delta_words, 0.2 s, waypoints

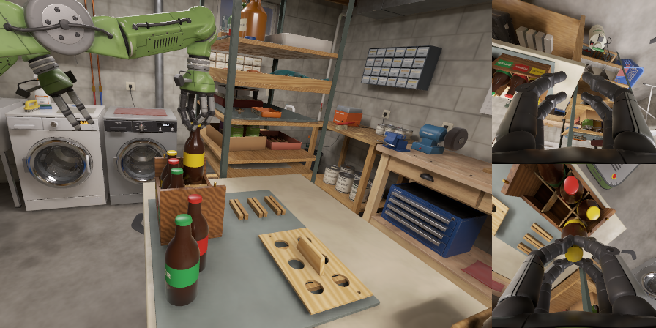R -129 161 721, -1 100 0, -92 -1 40, 0, tips 19 -5 147, 18 6 147, -18 4 147, -18 -6 146. L -464 192 741, 41 90 16, -55 10 83, 23, tips 19 20 146, 18 -20 147, -18 -20 146, -18 20 146. Base. Camera 431, 4 34 94, 99 -11 0

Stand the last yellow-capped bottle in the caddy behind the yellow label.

R down 15 tipright 1t499516492i500475486m500477487r500521489 L right 0 tipleft 1 open 1t500500500i500500500m500500500r500500500 B500500500
